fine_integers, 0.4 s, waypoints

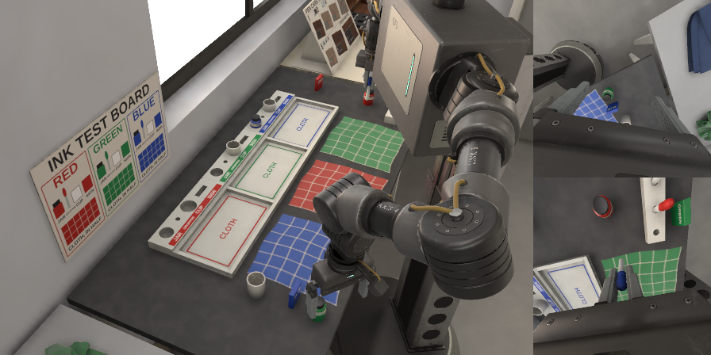R 2 -563 147, 0 0 -100, -86 50 0, 15. L 328 400 222, 0 0 -100, 94 33 0, 110. Base. Camera 535 998 1075, -8 -76 -65, -99 10 0
240,-56252,14706,-15642,27243,-33,1488,32814,40043,22155,18137,25628,-15,11000,0,0,0

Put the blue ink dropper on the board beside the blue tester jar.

15336,-58305,14672,-15647,27234,-35,1213,32800,40053,22174,18129,25623,-19,11000,-1,-4,0
